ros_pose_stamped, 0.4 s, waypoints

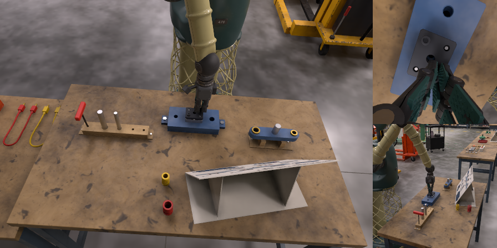R 606 -153 949, 0 0 -100, -100 10 0, 5. Camera 1292 -349 1744, -60 12 -79, 13 99 6
pose: {position: {x: 0.6064, y: -0.1533, z: 0.9487}, orientation: {x: 0.671, y: -0.741, z: 0.000, w: 0.000}}
gripper: {position: 0.0053}

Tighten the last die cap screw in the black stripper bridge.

pose: {position: {x: 0.6089, y: -0.1510, z: 0.9485}, orientation: {x: 0.608, y: -0.794, z: 0.005, w: -0.003}}
gripper: {position: 0.0202}
